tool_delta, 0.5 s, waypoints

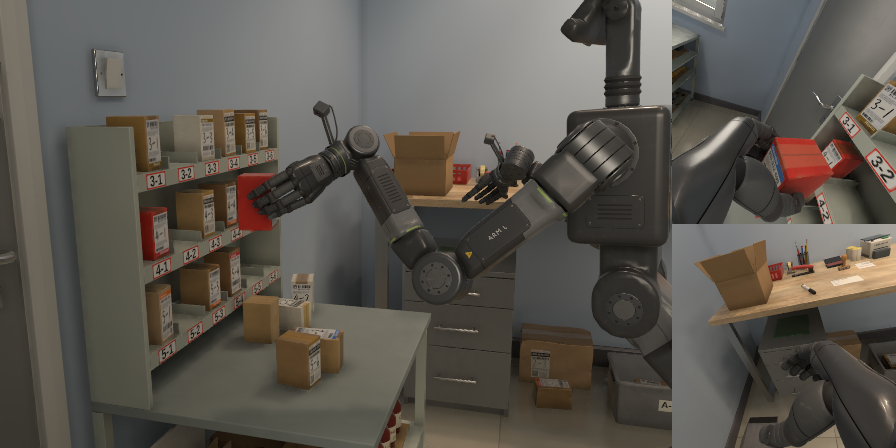R 397 275 1795, -66 64 39, 51 0 86, 75, tips 15 2 125, 21 92 125, 4 92 125, -13 92 121, -28 94 108. L -144 169 1131, -88 47 9, 10 0 100, 46, tips 15 -13 124, 21 -73 126, 4 -74 125, -12 -74 122, -27 -86 110. Base. Camera 1237, 0 19 98, 100 1 0

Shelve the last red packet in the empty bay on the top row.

R500500501500500500501t500499500i500500500m500500500r500500500l500500500 L660531539486500507485t501485498i500511498m500504499r500501499l499497499 B500500500
